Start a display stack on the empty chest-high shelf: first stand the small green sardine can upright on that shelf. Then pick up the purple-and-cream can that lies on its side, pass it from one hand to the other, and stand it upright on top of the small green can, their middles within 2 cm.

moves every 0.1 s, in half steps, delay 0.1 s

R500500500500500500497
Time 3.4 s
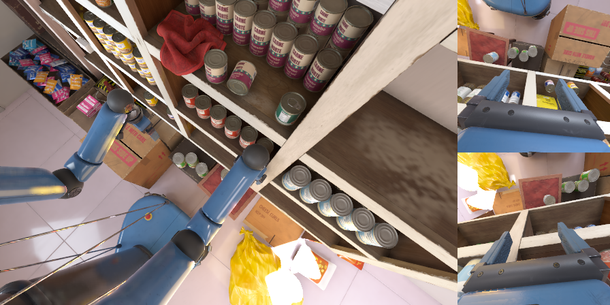C572 R522703294500600500422500562094e474660233 L420703339500600500422500562094e373670279

R495486498504500495500
R486466492510502492494
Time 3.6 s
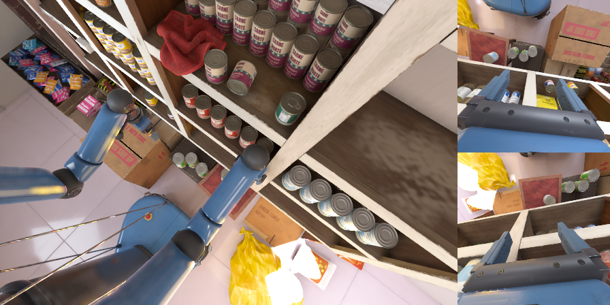C572 R522703294500600500422500562093e474660233 L420703339500600500422500562094e373670279

R476444485515504485500
R471424481521506477500
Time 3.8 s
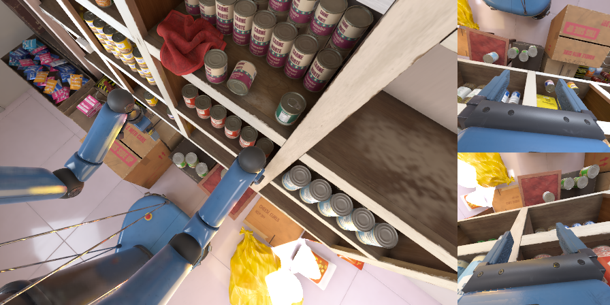C572 R520698293505600505422500563088e471662230 L420703339500600500422500562094e373670279

R472412483527506475500
R476404489527506475495
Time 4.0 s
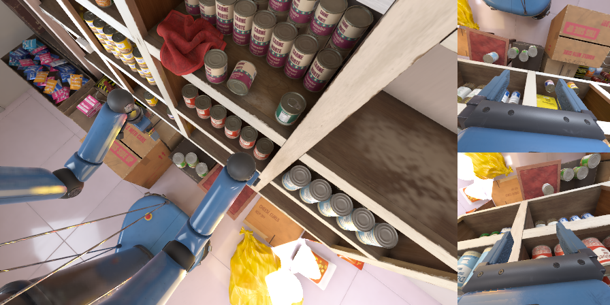C572 R517689291515598514424502565088e467665226 L420703339500600500422500562094e373670279

R484400493525506474500
R490398498527506475497
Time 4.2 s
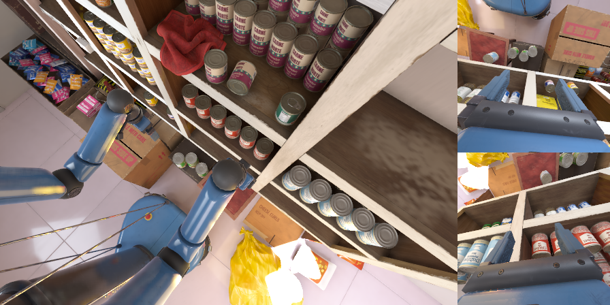C572 R515677290525594524426503567083e463667222 L420703339500600500422500562094e373670279

R496396505527506475500
R499392506525506474497
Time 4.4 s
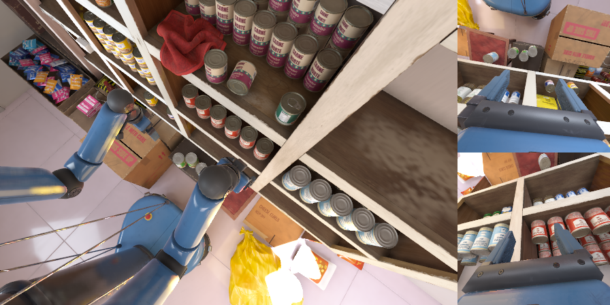C572 R514666290534588533427503569080e461667221 L420703339500600500422500562094e373670279

R504388511527506475500
R507388514527506475497
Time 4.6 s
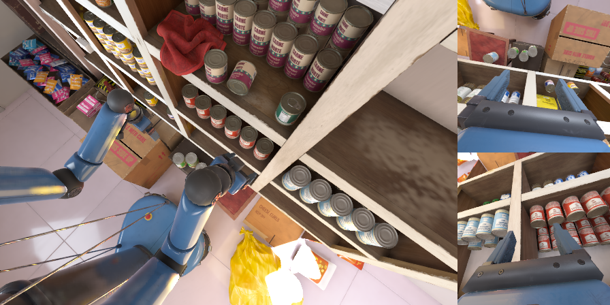C572 R514654290544580540429503571077e461667222 L420703339500600500422500562094e373670279

R510386517527506475500
R513386519524506476500
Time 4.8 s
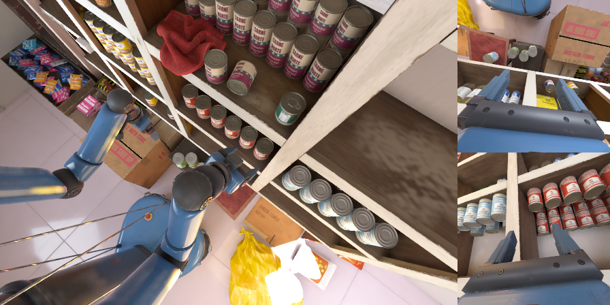C572 R515641292552571547431502573074e462666225 L420703339500600500422500562094e373670279

R517388521524506476500
R520390520523506478495
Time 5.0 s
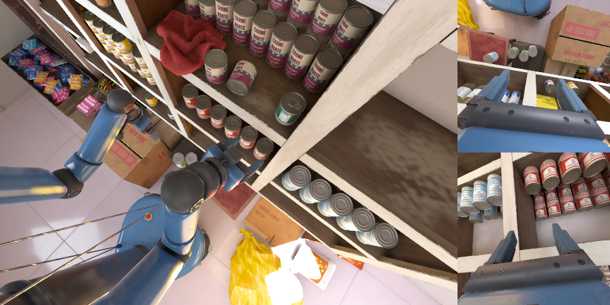C572 R516628294559561552433502574074e464664230 L420703339500600500422500562094e373670279

R521390521520504480500
R523392521516504483497
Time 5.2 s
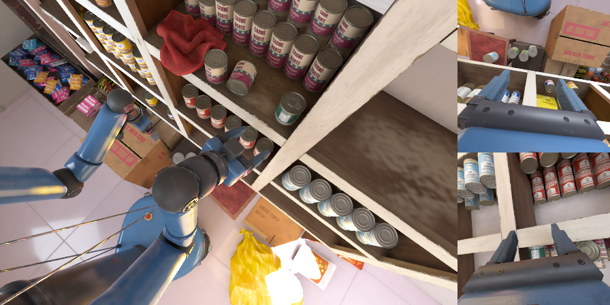C572 R519616297565552555435501576069e466661236 L420703339500600500422500562094e373670279

R522410519512504488500
R519434515
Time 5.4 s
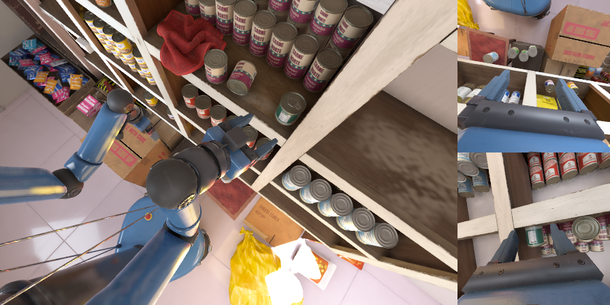C572 R521604299569544557436500577066e470656244 L420703339500600500422500562094e373670279

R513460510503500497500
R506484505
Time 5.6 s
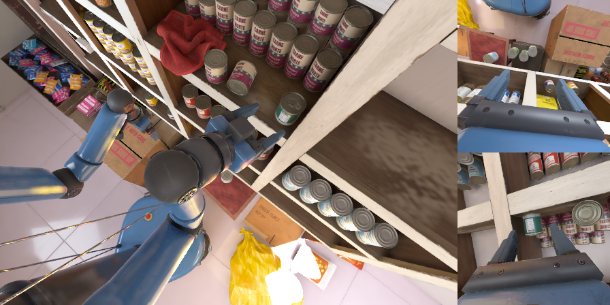C572 R523598301570543557436500577066e473651249 L420703339500600500422500562094e373670279

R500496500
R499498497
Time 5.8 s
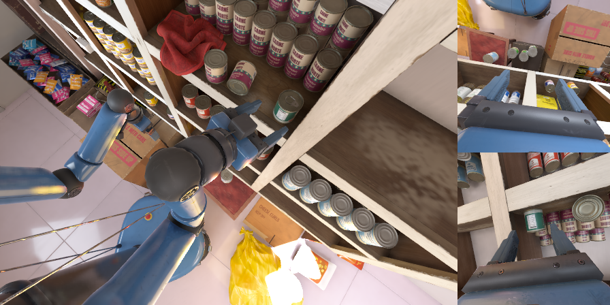C572 R524597301570542558436500577066e474650250 L420703339500600500422500562094e373670279

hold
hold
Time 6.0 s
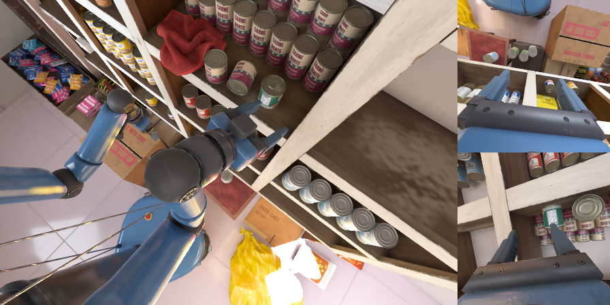C572 R524597301570542558436500577066e474650251 L420703339500600500422500562094e373670279

R501506507500492500500
R501510513500482500500
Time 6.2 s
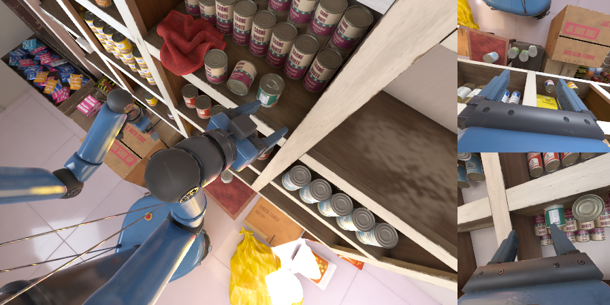C572 R523597301569542559436500576066e474650250 L420703339500600500422500562094e373670279

R503512519500472500500
R504514521500466500500
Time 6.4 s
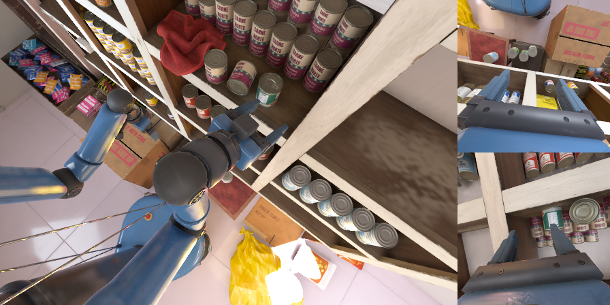C572 R524598303564542564429500571066e475651249 L420703339500600500422500562094e373670279

R503516523500462500500
R502518525500462500500
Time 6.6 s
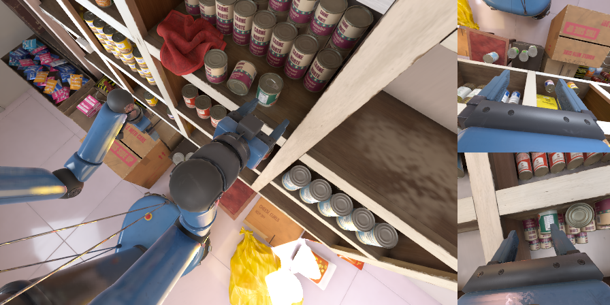C572 R524600306555542572420500560066e478652245 L420703339500600500422500562094e373670279

R503518528500462500500
R504516530500464500500
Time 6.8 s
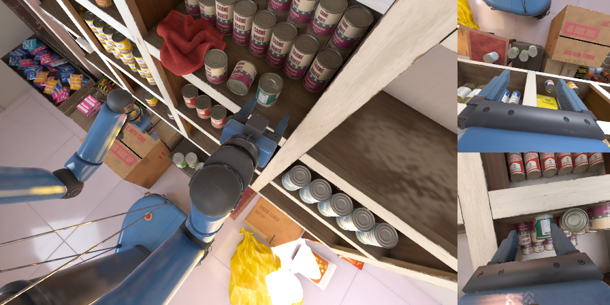C572 R524602309544542580412500548066e481653242 L420703339500600500422500562094e373670279

R508514541500474500500
R512510551500484500500
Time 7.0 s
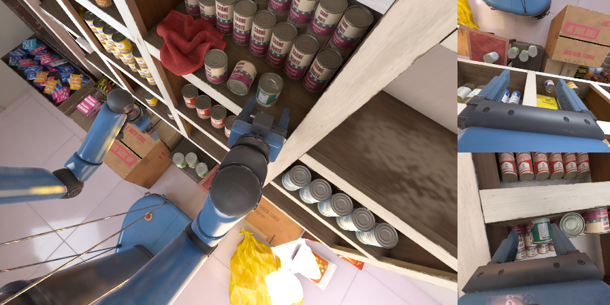C572 R525604312533542584407500536066e484653239 L420703339500600500422500562094e373670279

R513506550500492500500
R512504541
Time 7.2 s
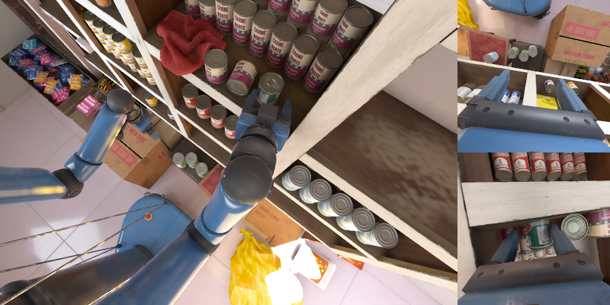C572 R527605318529542586405500532066e485652240 L420703339500600500422500562094e373670279

R507502523
hold
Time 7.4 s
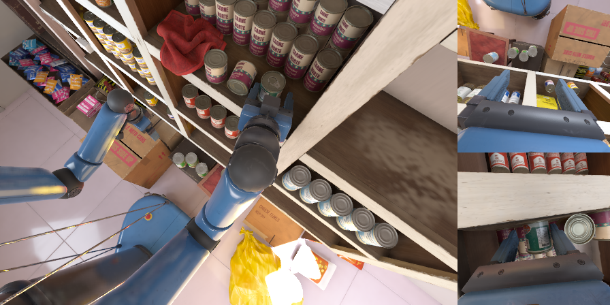C572 R528606322528542586405500531066e485650242 L420703339500600500422500562094e373670279

hold
R499498497500500500477
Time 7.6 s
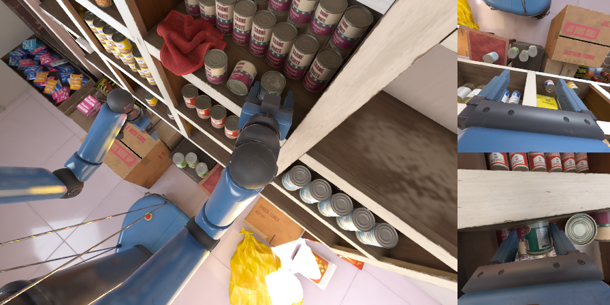C572 R528606323528542586405500531066e485650242 L420703339500600500422500562094e373670279

hold
R500500500
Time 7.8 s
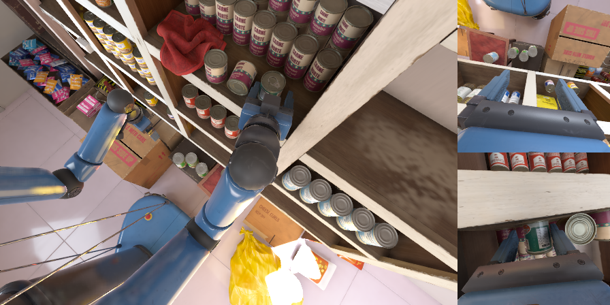C572 R528606322528542586405500531066e485650242 L420703339500600500422500562094e373670279

hold
hold
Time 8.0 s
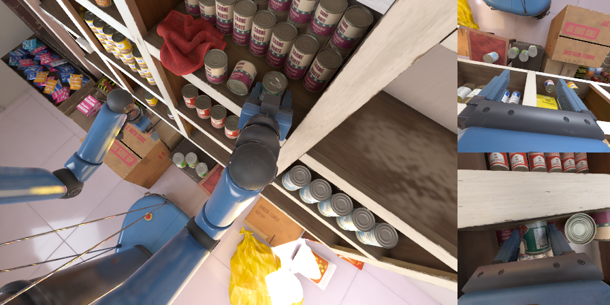C572 R528606323528542586405500531053e485650242 L420703339500600500422500562094e373670279

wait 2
R500500500
hold
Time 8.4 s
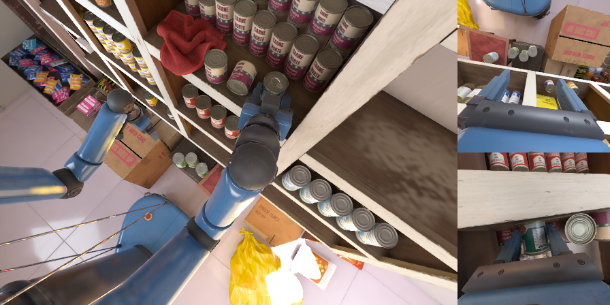C572 R528606323528542586405500531052e485650242 L420703339500600500422500562094e373670279

hold
R490492483500502500500 L511490494507498494500
R480484462 L525478489516498489495
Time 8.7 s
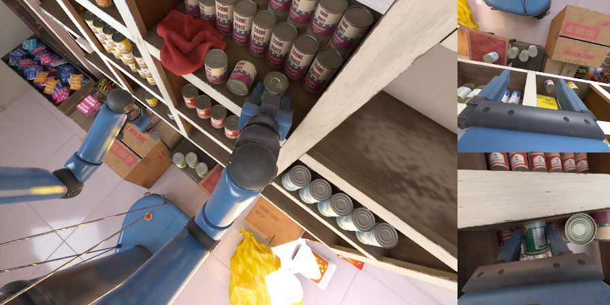C572 R528606322528543586405500532052e485650242 L420703339501600501421500562094e373670279

R467474441500506500500 L537466486524496486500
R458468427500510500500 L546458481529494484493
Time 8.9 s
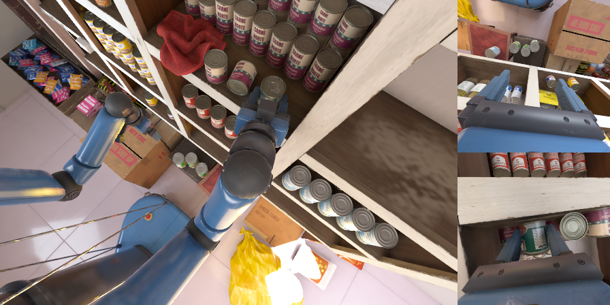C572 R525604317530543585406500533052e485651242 L424700338505600508421499561094e372670277

R462470417500516500500 L553450480531494481500
R479478416500522500500 L555446479531494479500
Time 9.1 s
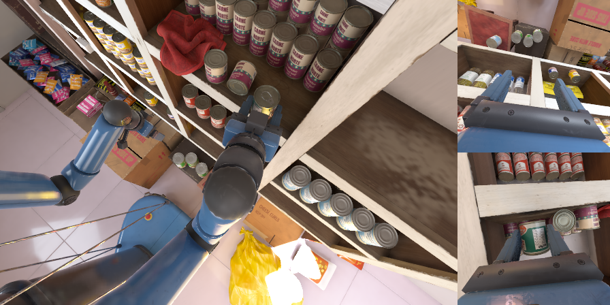C572 R520600308534542584407500537052e485651241 L430695335511597520419497559087e371671274

R515488421500518500500 L559440480531494479500
R554494428500510500500 L561436481531496481495
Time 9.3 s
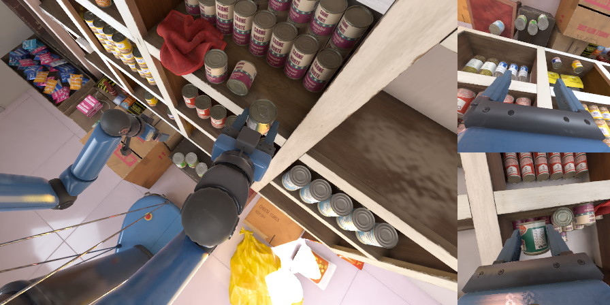C572 R519598299541542581411500545052e484652241 L436688333518593532418497556087e369671271

R576498433500506500500 L566428479531496481500
R581500436500506500500 L570422476531494481500
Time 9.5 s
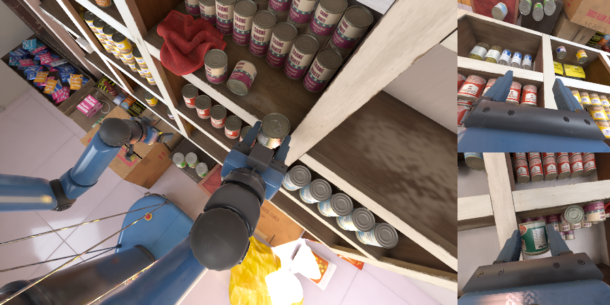C572 R526598291543542580412500548052e489652236 L443681331524587543416496555082e369671270

R581500437 L567416477530494483500
R579498441500504500500 L564414480528496482496
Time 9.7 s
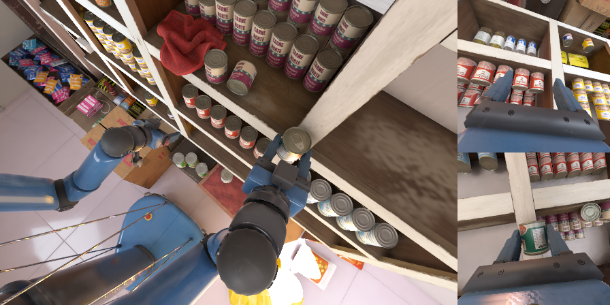C572 R536598284545542579413500549052e494651231 L451672328529579554415496552082e372671270

R583498456501506498500 L563412482525496483500
R589498472501506498500 L563410482524496486500
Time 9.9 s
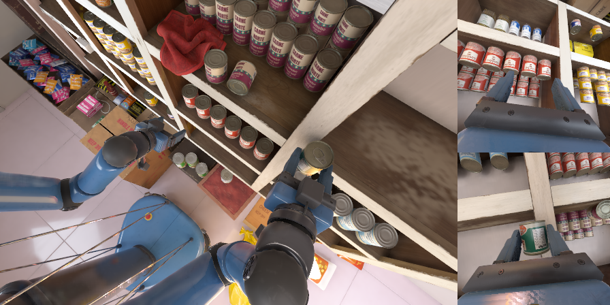C572 R545598278546542578414500551052e499650225 L458662326533571562414496550078e377670271

R594500496500506500500 L563410482521496487500
R596502517 L562410484519496487495
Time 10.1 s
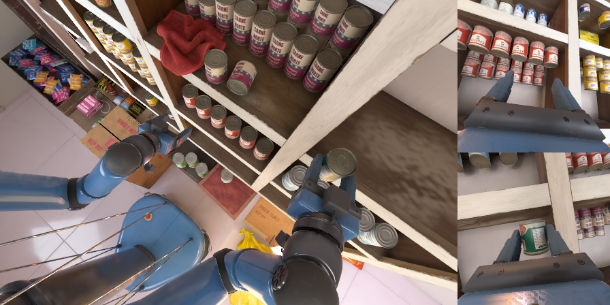C572 R555598276547542577415500552052e502649221 L465651324535563569413496548078e384668271

R592504530500504500500 L559410485518498488500
R581506534501506498500 L557410486517498490500
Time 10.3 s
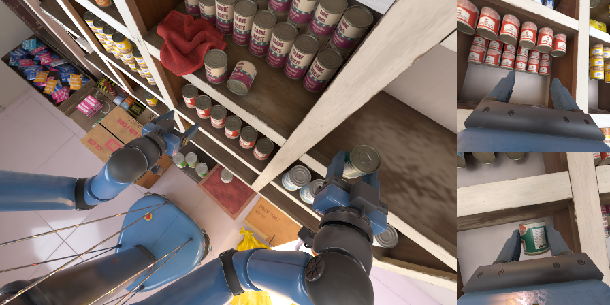C572 R566598278548543577415500553052e505646221 L472641322537556574412497547073e392666271

R558514532 L557408486515498491500
R532518525 L558408484515498491496
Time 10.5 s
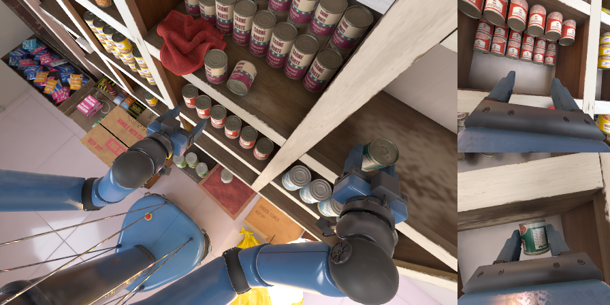C572 R575600282550542576416500555052e507644222 L479631320538550578411497546073e401663270

R514512513 L559408485516498489500
R503504503 L561408486516498489497
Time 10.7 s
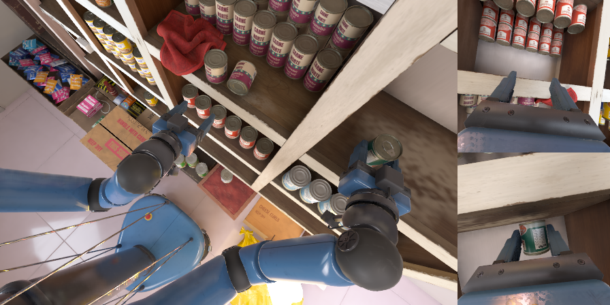C572 R578602284550542576417500555052e507644223 L485621319539544581411498545069e410658269

L564412485517496490500
R497498501 L564420485518496488500
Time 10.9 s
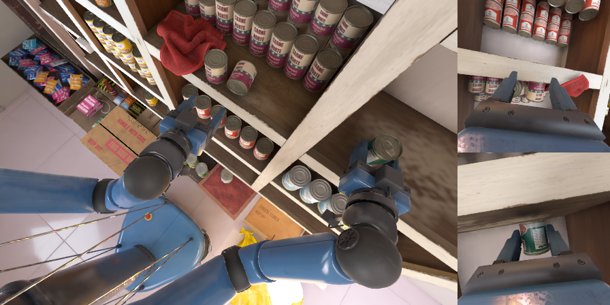C572 R578602284550542576417500555052e507644223 L492611317540538584410498543066e417653267

L556438488516498489500
L543456491512500492500
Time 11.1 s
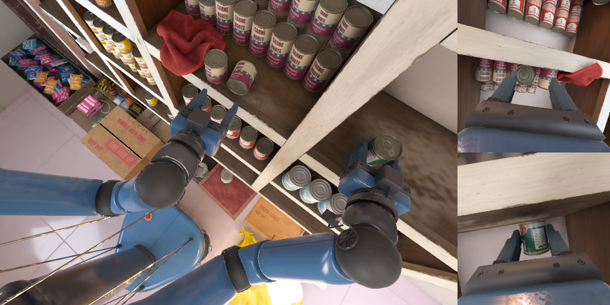C572 R578602284550542576417500555052e507644223 L500602316540530587409499542066e424647266

L523476497
L504492500501500498497
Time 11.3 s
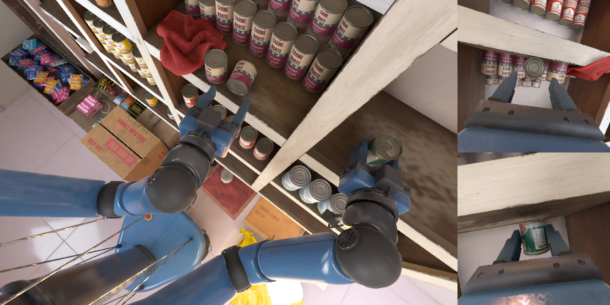C572 R578602285550542576417500555052e507644223 L504598315540526588409500542066e427644264

L497500501501500498497
hold
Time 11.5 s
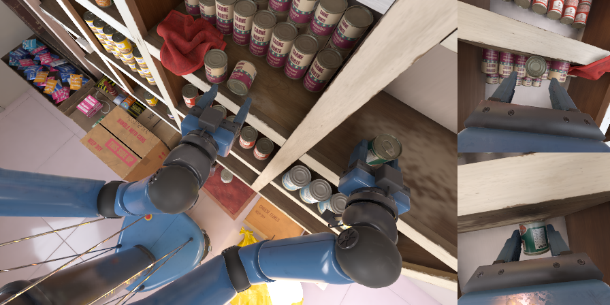C572 R578602285550542576417500555052e507644223 L504598315540526588409500541066e428643264

L498500499
hold
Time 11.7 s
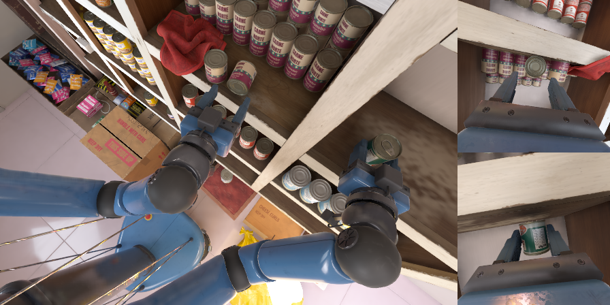C572 R578602285550542576417500555052e507644223 L504598315540525588409500542063e428644264

hold
R500506500
R498514499
